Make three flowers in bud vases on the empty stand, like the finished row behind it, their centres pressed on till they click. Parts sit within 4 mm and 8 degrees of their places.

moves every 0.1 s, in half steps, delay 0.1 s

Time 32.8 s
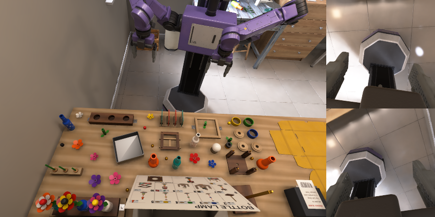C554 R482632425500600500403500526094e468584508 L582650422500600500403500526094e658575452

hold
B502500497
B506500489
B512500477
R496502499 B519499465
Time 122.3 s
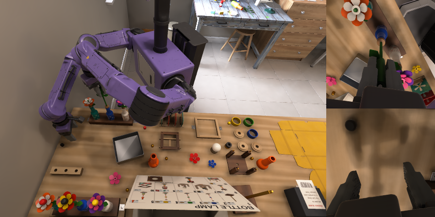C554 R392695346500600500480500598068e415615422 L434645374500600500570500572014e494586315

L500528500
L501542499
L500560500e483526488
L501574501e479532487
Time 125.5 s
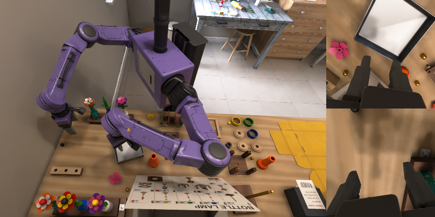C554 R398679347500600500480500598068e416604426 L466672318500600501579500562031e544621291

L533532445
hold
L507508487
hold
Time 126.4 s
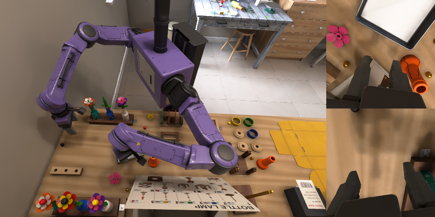C554 R398679347500600500479500598068e416604426 L472677309500600500580500560031e554629293

B493500528
R504498499 B490500537
B488499546
L503500500 B485499553
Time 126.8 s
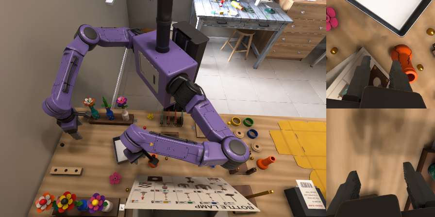C554 R408679339500600500472500596068e418604421 L484677307500600500574500567031e564629298

B483499561
R503500500 B481499566
L503498500 B479499573
R501500499 B478498578
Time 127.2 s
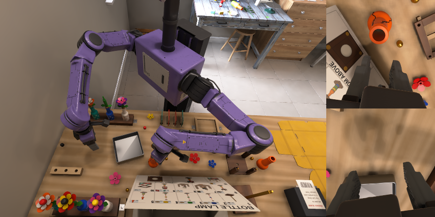C554 R427679327500600500458500591068e426604409 L507677307500600500564500577031e590629312

B477498583
B477498585
L501500501 B476498586
B476498587
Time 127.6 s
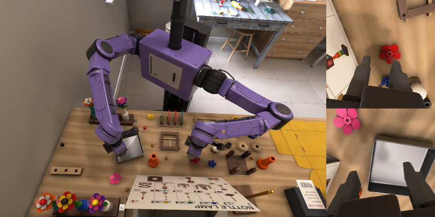C554 R463679314500600500436500577068e439604395 L546677316500600500542500591031e621629338

B475498587
R501498501 B476498586
B476498584
B478498581
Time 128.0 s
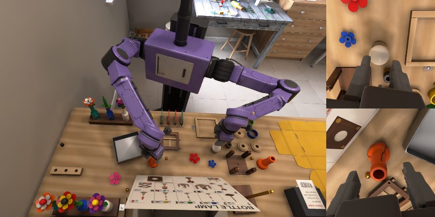C554 R500679311500600500419500558068e457604383 L579677333500600500518500598031e647629373

B479498576
B480498571
R497500500 B482499564
L497498500 B484499557
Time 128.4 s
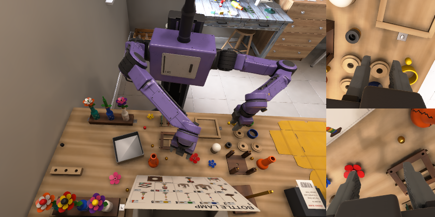C554 R528679315500600500409500542068e474604377 L602677352500600500499500600031e662629409

B486499550
R496502499 B488499542
B491499533
L499500499 B494499524
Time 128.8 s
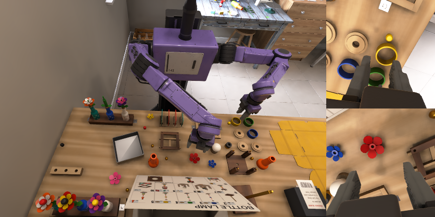C554 R548679322500600500404500528068e486604375 L616677369500600500484500599031e668629434

L497500497 B496499515
R496500499
R496500499 L497500497
hold
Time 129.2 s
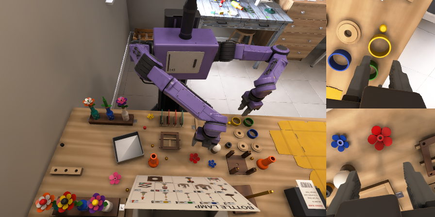C554 R554679325500600500403500524068e490604375 L620677374500600500480500598031e669629442

hold
hold
R497522494 L492522500 B500500500
R495546486 L483548497
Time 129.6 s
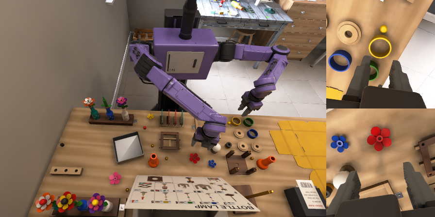C554 R554679324500600500403500524068e490604375 L620677374500600500480500598031e669629442

R492582474 L469582494
R489604466 L461606491
R489606466 L459608492
R489594472e510566487 L465598495
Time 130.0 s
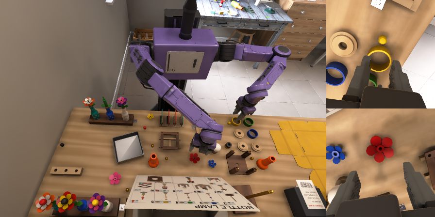C554 R553690321500600501403500524068e491609373 L615689373500600501480499598031e668628438

R493578482 L476580498
R496564490497502500500 L486566500
R499550496 L494550500
R499536499 L497536500
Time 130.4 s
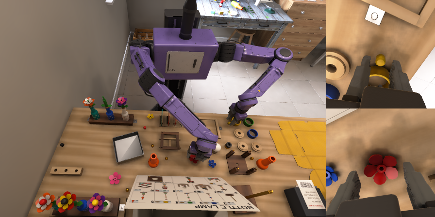C554 R551702318500600500403500524068e493619371 L612701373500600501480499598031e667627432

hold
hold
L500504500
R500500500500500500485 L500502500500500500469
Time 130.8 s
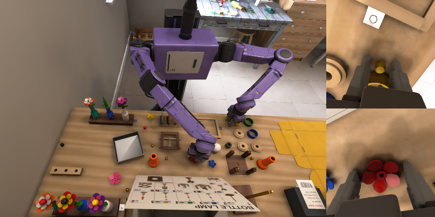C554 R551706318500600500403500525068e494621371 L612705373500600500480500598031e667627431

hold
R500500500
hold
R500498500 L500498500
R500486500 L500486500
R496472501 L497470500
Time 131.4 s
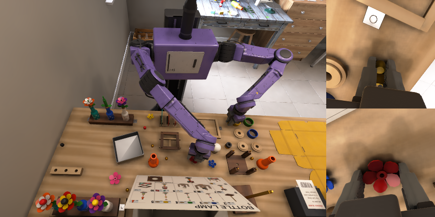C554 R551706318500600500403500524054e494621371 L612705373500600500480500598016e667627431

R473448507500496500500 L480446500500496500500
R445430515500490500500 L458428499500490500500
R413412520500486500500e400414503 L427420496499482499500
R395402524501484499500 L401420496500476500500
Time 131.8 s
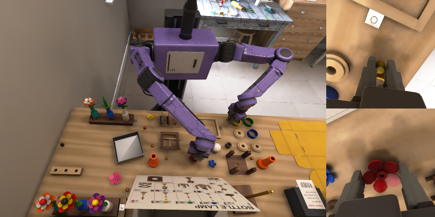C554 R550702318500600500403500524054e490615371 L611701372500600500479500598016e667626431

R385394528501482499500 L381424495500472500500e456432406
R382390528501480499500 L373428495500470500500e445426400
R381390529501480501500 L370428495500468500500
R384392529501480501500 L369430497499468501500
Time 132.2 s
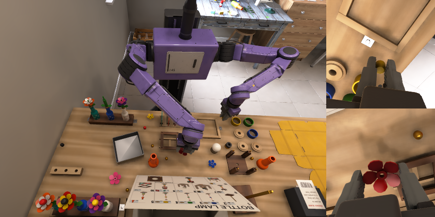C554 R533685322500600499401501515054e472602374 L594687372501600500465500594016e662616418

R395404527501484501500 L367428495500468503500
R412422521501486501500e419464540 L367430495500468503500e402420422
R442448515 L366428494501468501500e396422431
L366428494501468501500e389428440
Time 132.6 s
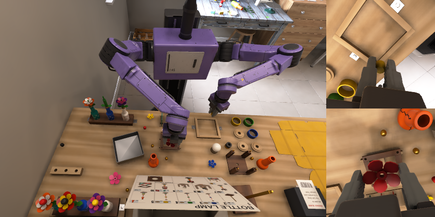C554 R517670326500600499400500505054e457592381 L574676371501600500450501587016e649603405

L367428492500468503500e386430452
L367430495500468503500e383434463
L367428495499468501500e380438471
L367428495499468501500e377444480
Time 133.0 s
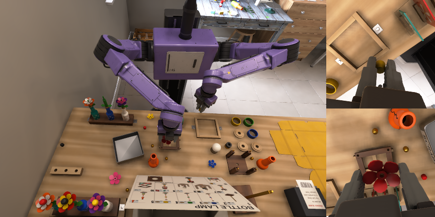C554 R513667327500600500400500503054e453591382 L557667370501600500438500579016e632592396

L366428494499468501500e377450488
L369430494500468503500e378456495
L384438495500472503500e391466500
L407448496500478503500e411476503
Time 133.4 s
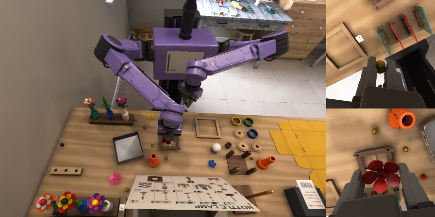C554 R513667327500600500400500503054e453592382 L535655369501600500424501566016e613584394

L438466496499486501500
hold
hold
hold
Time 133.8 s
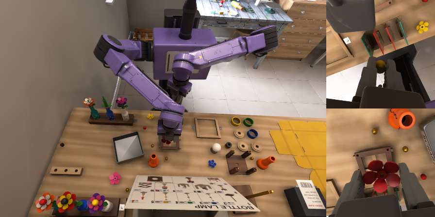C554 R512667327500600500400500503054e453592382 L523649369500600500419500558016e602581394

hold
hold
hold
B502500494
B505500483
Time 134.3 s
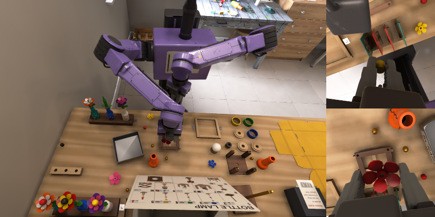C554 R513667327500600500400500503054e453592382 L522648369500600500418500558016e601581395

B508500470
R496502499 B511500458
L496500499 B515499448
R496500501 B518499438
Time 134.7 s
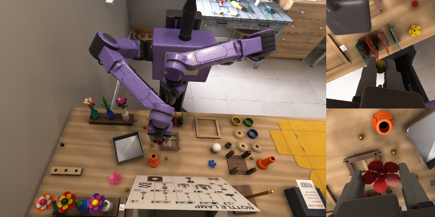C554 R500667326500600500401500512054e448592386 L514648367500600500424500565016e596581387

L497500500 B520499431
R497500500 B521499425
B522498420
B523498417
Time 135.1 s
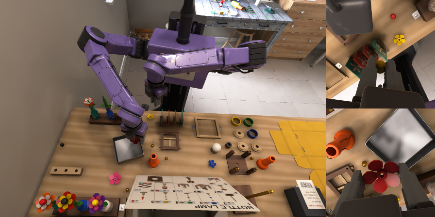C554 R474667327500600500405500532054e434592396 L495648364500600500438500579016e580581369

B523498417
R499500501 L499500501 B523498420
B522498423
B520498428
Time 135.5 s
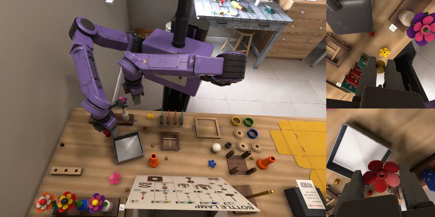C554 R443667335500600500415500553054e421592412 L473648367500600500458500591016e557581351

B518499436
B515499445
R503498500 B512499455
B509499465
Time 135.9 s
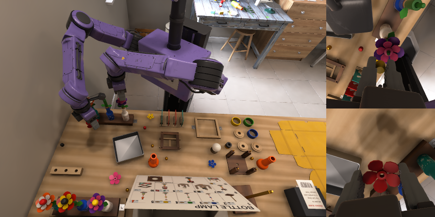C554 R424667345500600500425500566054e414592426 L458648371500600500473500596016e536581341

R504498499 B506499477
L504500499
R504500496
hold
